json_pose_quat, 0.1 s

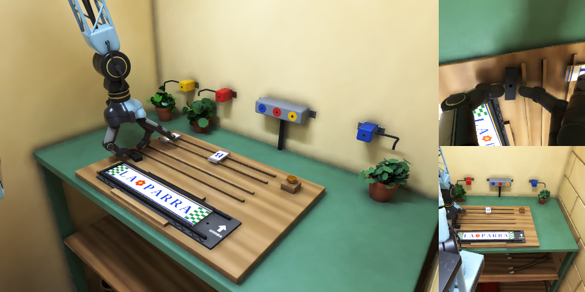R 502 194 862, 11 1 -99, 99 9 11, 25, tips 0 -26 158, 30 125 157, 0 22 160, -30 125 157. Camera 231 -704 1330, 49 75 -45, 84 -55 1
{"arm": {"position": [0.502, 0.194, 0.862], "rotation": [0.037, 0.673, 0.738, 0.040], "gripper": 0.025, "thumb": [0.000, -0.026, 0.158], "index": [0.030, 0.125, 0.157], "middle": [0.000, 0.022, 0.160], "ring": [-0.030, 0.125, 0.157]}}

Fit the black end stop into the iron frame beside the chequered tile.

{"arm": {"position": [0.502, 0.194, 0.852], "rotation": [0.037, 0.672, 0.738, 0.041], "gripper": 0.023, "thumb": [0.000, -0.025, 0.158], "middle": [0.000, 0.021, 0.160], "ring": [-0.030, 0.125, 0.158]}}
